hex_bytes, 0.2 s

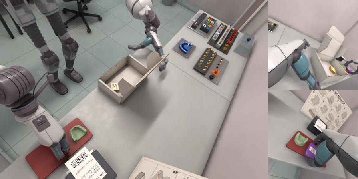R -178 618 131, -8 99 -9, 69 -1 -72, 67, tips 22 18 153, 30 112 157, 5 100 155. L 155 596 546, -56 39 -73, -78 5 63, 119, tips 22 44 130, 30 -160 130, 5 -160 132. Base. Camera 1498, 15 85 51, 98 -18 0

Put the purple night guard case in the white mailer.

8007FF7F9800800800902800800800800800800800800800800800800800800800000800800800800800800800800800800800800
